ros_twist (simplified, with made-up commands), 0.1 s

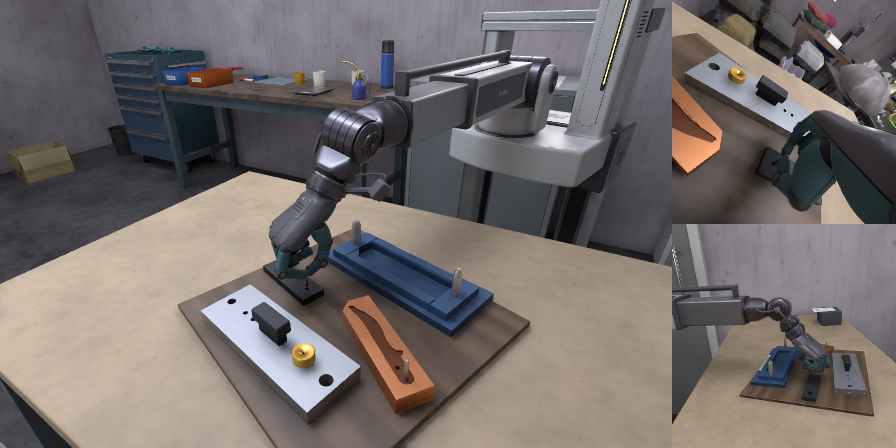R 807 71 44, -5 1 -100, 98 -16 -5, 0, tips 17 38 104, 20 55 103, 7 33 76, -8 30 69, -17 31 61. Base. Camera 1094 479 407, -58 -66 -48, -74 67 -3

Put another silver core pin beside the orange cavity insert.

twist: {linear: {x: 0.015, y: 0.098, z: 0.047}, angular: {x: 0.00, y: 0.00, z: 0.00}}
gripper: {position: 0.000}
thumb: {thumb_x: 0.000, thumb_y: 0.000, thumb_z: 0.000}
index: {index_x: 0.000, index_y: 0.000, index_z: 0.000}
middle: {middle_x: 0.000, middle_y: 0.000, middle_z: 0.000}
ring: {ring_x: 0.000, ring_y: 0.000, ring_z: 0.000}
little: {little_x: 0.000, little_y: 0.000, little_z: 0.000}
cmd_vel: {linear: {x: 0.000, y: 0.000}, angular: {z: 0.00}}
